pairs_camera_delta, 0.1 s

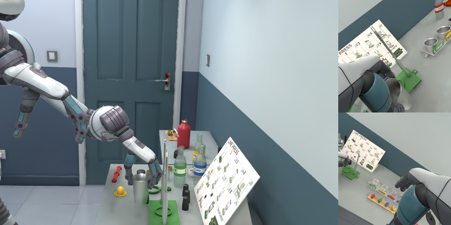R -281 48 798, -4 97 25, 100 3 7, 119, tips 21 -14 152, 30 130 154, 6 130 155. L -103 257 1254, -5 97 25, -98 -10 18, 55, tips 22 -19 153, 30 -94 155, 6 -95 154. Base. Camera 702, 4 -97 -25

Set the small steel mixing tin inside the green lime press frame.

R: position x=+0 y=+0 z=+0 rotation rx=+0.1 ry=+0.0 rz=+0.0 | L: position x=+54 y=-7 z=-2 rotation rx=-0.3 ry=+0.1 rz=-0.5 grip=-15 thumb thumb_x=+1 thumb_y=-19 thumb_z=-3 index index_x=-1 index_y=+13 index_z=-2 middle middle_x=+0 middle_y=+7 middle_z=-2 | base forward=+0 left=+0 turn_left=+0.0
